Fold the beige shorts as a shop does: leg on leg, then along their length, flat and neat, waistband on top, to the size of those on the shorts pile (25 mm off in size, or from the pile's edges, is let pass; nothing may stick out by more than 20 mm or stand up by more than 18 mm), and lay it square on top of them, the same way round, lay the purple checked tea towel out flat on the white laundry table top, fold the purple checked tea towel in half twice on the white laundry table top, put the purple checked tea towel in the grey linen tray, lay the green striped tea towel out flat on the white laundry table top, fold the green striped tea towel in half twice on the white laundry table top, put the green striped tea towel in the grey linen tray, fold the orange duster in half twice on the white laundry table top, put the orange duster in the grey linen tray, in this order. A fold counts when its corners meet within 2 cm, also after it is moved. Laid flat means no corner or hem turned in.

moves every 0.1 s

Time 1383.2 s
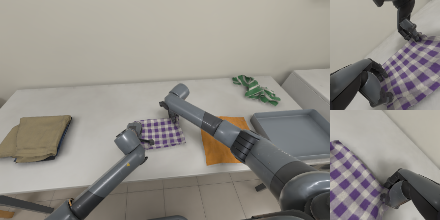C549 R512666376509591461480541589000t518541622i524557625m506558624r487551621e564599300 L468661348499599512508512401042t517482623i526424624m506424624r485424621e419620244 E493549

L500500499t500504500i500496500m500496500r500496500
L500500498501500500500
L500501497t500504500i500496500m500496500r500496500
L500503496
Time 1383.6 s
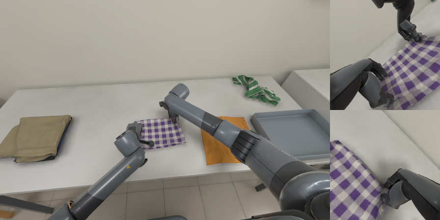C549 R512666376509591461480541589000t518541622i524557625m506558624r487551621e564599300 L468662347499599514508514401050t517486623i527420624m506420624r484420621e418620242 E493549

L501504496t500504500i500497500m500497500r500497500
L501504497r500498500
L500506498
L500509499r500499500
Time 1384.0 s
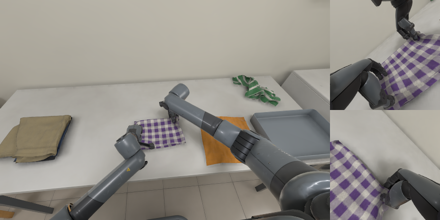C549 R512666376509591461480541589000t518541622i524557625m506558624r487551621e564599300 L468664346499599514508514401056t517490623i527417624m506417624r484417621e418620241 E493549

L500508500
L500504500
hold
hold
L500500502
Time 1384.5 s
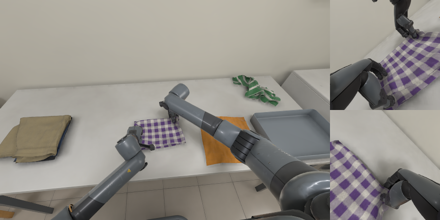C549 R512666376509591461480541589000t518541622i524557625m506558624r487551621e564599300 L468666346499599514508514401056t517490623i527417624m506417624r484416621e419621241 E493549

L499500505
L499500506t500500501
L499500506
L500500505
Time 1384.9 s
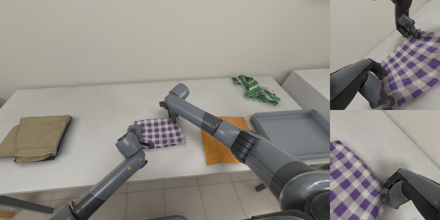C549 R512666376509591461480541589000t518541622i524557625m506558624r487551621e564599300 L468666348499599514508514401057t517491624i527417624m506417624r484416621e419620242 E493549

L500500505501500500500
L499500505
L499500505
L499500506
